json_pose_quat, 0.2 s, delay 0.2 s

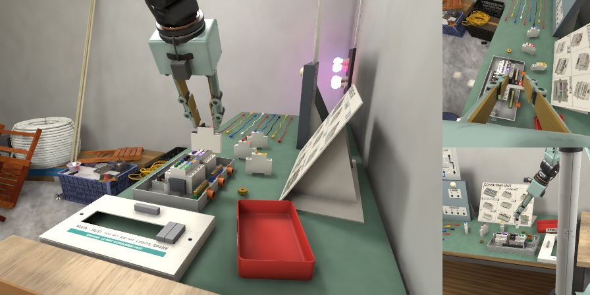R 661 555 1050, -5 56 -83, 100 8 0, 44. Base. Camera 937 -92 1202, -32 89 -31, 94 34 0
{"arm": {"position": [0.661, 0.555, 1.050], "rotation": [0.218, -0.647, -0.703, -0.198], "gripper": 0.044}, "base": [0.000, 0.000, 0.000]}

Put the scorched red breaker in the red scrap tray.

{"arm": {"position": [0.739, 0.502, 1.048], "rotation": [0.224, -0.616, -0.730, -0.192], "gripper": 0.034}}
